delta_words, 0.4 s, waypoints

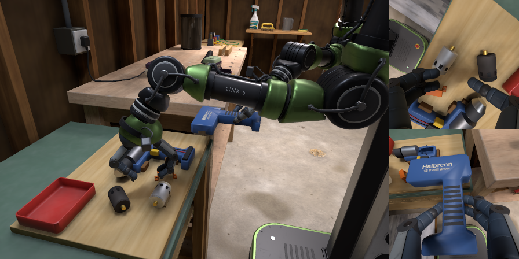R 137 291 701, -62 77 16, 24 0 97, 31, tips 0 -25 145, 12 23 145, -12 23 145. L -100 352 472, 8 99 -8, -97 6 -24, 45, tips 0 31 129, 12 -31 131, -12 -30 130. Base. Camera 1183, 1 44 90, 100 -2 0

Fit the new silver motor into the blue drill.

R right 0 tipaway 0 close 15t500542477i500462479m500462480 L right 32 up 1 away 7 tipaway 1 cw 10 open 1t500500500i500500500m500500500 B500500500
